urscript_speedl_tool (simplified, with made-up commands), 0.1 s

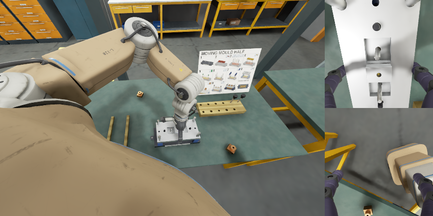R 497 459 -91, 0 100 0, -82 0 -57, 123, tips 0 -70 146, 0 69 147. L 77 547 238, 0 100 0, -9 0 100, 104, tips 0 61 146, 0 -60 147. Base. Head 35 55. Camera 631, 0 82 57, 100 0 0

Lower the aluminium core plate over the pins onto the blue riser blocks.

right: speedl(in_tool([0.000, 0.000, 0.000, 0.00, 0.00, 0.00]), a=5)
right: rq_move(7)
right: set_thumb([0.000, 0.000, 0.000])
right: set_index([0.000, 0.000, 0.000])
left: speedl(in_tool([0.000, 0.000, 0.000, 0.00, 0.00, 0.00]), a=5)
left: rq_move(33)
left: set_thumb([0.000, 0.022, -0.001])
left: set_index([0.000, -0.025, -0.001])
set_base([0.000, 0.000, 0.00])
set_head([0.00, 0.00])
